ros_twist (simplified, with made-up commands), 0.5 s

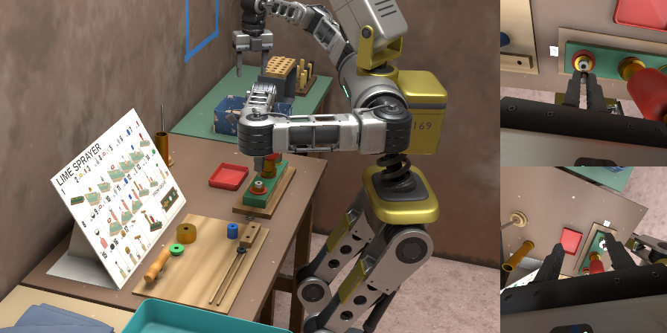R 334 -335 292, 0 0 -100, -97 -23 0, 64. L 318 -50 128, 1 0 -100, -42 -91 0, 11. Base. Camera 444 1630 1021, -5 -88 -47, -100 4 4

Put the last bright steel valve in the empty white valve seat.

right_twist: {linear: {x: 0.000, y: 0.000, z: 0.000}, angular: {x: 0.00, y: 0.00, z: 0.00}}
right_gripper: {position: 0.064}
left_twist: {linear: {x: 0.002, y: 0.000, z: -0.059}, angular: {x: 0.01, y: 0.01, z: 0.00}}
left_gripper: {position: 0.008}
cmd_vel: {linear: {x: 0.000, y: 0.000}, angular: {z: 0.000}}
